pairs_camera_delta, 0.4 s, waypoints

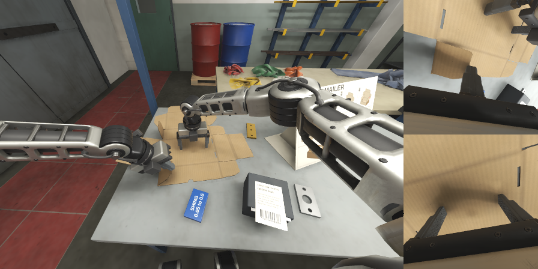R -36 51 609, 0 71 70, 99 -7 8, 104. L -109 112 473, 41 46 79, 87 -45 -19, 0. Base. Head -8 44. Camera 474, 0 -72 -69

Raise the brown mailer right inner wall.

R: position x=+1 y=-19 z=-18 rotation rx=+0.0 ry=+0.1 rz=+0.0 | L: position x=-7 y=-4 z=-9 rotation rx=-2.9 ry=-4.3 rz=+10.2 | base forward=+0 left=+0 turn_left=+0.0 | head pan=+0.0 tilt=-0.1
